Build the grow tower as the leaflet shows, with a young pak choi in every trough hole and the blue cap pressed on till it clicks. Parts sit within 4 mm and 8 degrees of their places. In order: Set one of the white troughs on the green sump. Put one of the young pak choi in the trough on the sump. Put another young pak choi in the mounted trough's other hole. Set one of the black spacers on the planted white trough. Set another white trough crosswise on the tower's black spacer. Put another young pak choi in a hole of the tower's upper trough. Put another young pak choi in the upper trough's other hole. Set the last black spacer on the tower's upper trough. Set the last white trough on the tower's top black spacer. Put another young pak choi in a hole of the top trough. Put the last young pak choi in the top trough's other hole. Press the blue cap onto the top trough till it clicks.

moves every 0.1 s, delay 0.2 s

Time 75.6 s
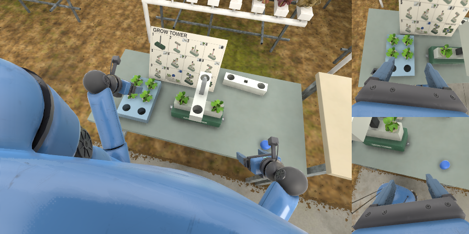C564 R574676294493585553599500513080e538646197 L452659365524582552591500459080e456653268

B495545500
B495542500
B496539500
B496535500
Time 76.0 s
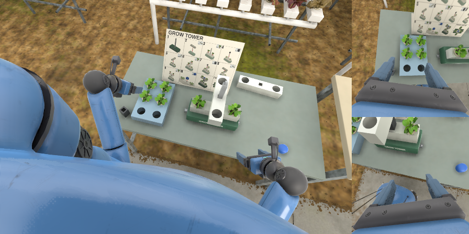C564 R574676294493585553599500513080e538646198 L452659365524582552591500459080e456653268

B497530501
B497526501
B498521500
B498516499
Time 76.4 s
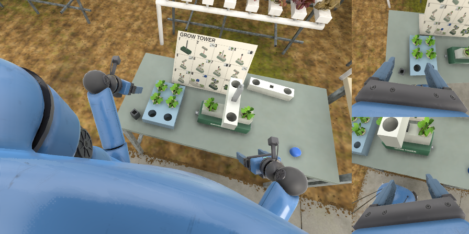C564 R574675293493585553599500513080e537646198 L452659365524582552591500459080e455653268

B499511500
B499506500
hold
hold
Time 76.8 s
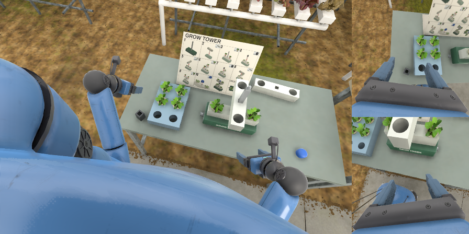C564 R574676294493585553599500513080e536646198 L452659365524582552591500459080e454653268

hold
hold
hold
hold
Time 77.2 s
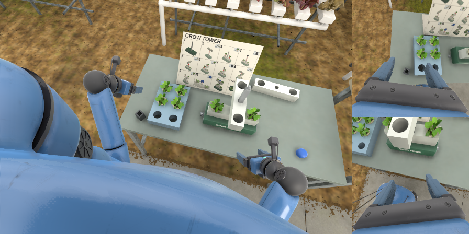C564 R574676294493585553599500513080e534646198 L452658365524582552591500459080e453653269

L504506502500502500500
L510513504499506500500
L516521507499509501500
L520528510499512501503
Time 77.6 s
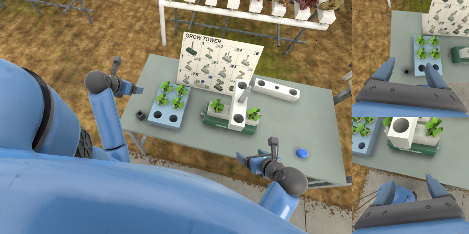C564 R574676294493585553599500513080e535646198 L453661366525582551590500456080e454653268

L524534511498515501500
L526536512498516501505
L526537512499516501500
L525536512499515501500
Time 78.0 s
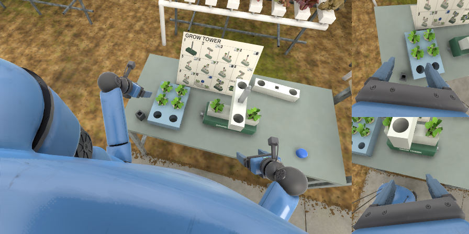C564 R574676294493585553599500513080e535646198 L462674370533584544580500440080e453653270

L524534511499514501500
L521530509499513501500
L515522507499510501500
L510513505500506501500
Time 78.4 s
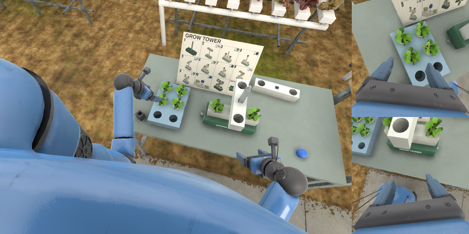C564 R574676294493585553599500513080e535646198 L473690375540585534564500423085e453652276

L505506502500503500500
hold
hold
hold
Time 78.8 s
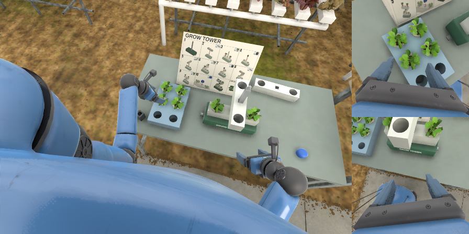C564 R574676294493585553599500513080e535646198 L477695377542586529557500418085e454652280

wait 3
L502507501
L504514502
L506519504
L507522505
